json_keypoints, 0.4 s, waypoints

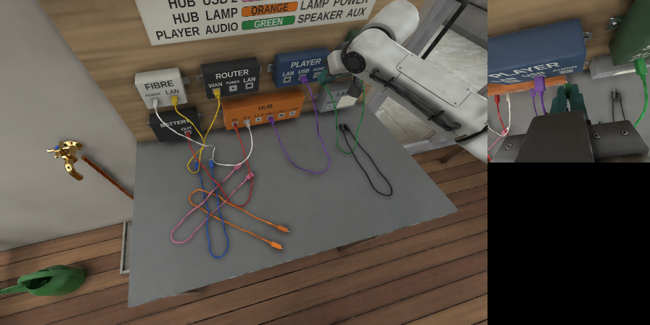R 982 -198 235, 56 0 -83, 0 -100 0, 11. Base. Head -14 57. Camera 510 178 602, 53 -13 -84, -24 -97 0
{"arm": {"points": [914.8, -198.6, 333.8, 982.3, -182.7, 234.6, 982.4, -213.3, 234.5]}, "base": [0.0, 0.0, 0.000], "head": [-0.244, 0.995]}

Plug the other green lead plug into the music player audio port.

{"arm": {"points": [927.6, -198.5, 334.3, 995.7, -188.1, 235.6, 995.8, -208.1, 235.5]}}
